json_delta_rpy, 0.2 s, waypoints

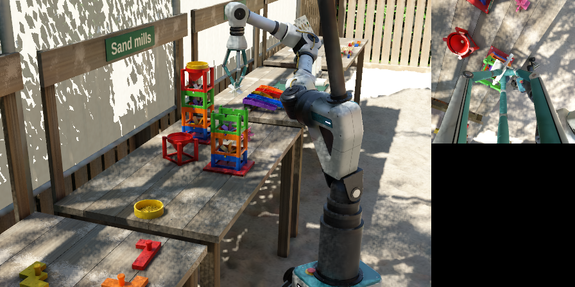R 191 -513 350, 0 -1 -100, -67 74 -1, 0, tips 0 -8 199, 4 3 199, -4 3 199. Base. Camera 1251 1479 903, -41 -85 -34, -90 44 0

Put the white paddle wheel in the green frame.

{"arm": {"position": {"x": 39.4, "y": 38.9, "z": -12.1}, "rotation": {"roll": 0.5, "pitch": -0.1, "yaw": 1.0}, "grip": 0.09, "thumb": {"thumb_x": 0.0, "thumb_y": 15.1, "thumb_z": -6.0}, "index": {"index_x": -18.6, "index_y": -11.3, "index_z": -9.6}, "middle": {"middle_x": 19.5, "middle_y": -11.9, "middle_z": -9.7}}, "base": {"forward": 0.0, "left": -0.1, "turn_left": 0.0}}
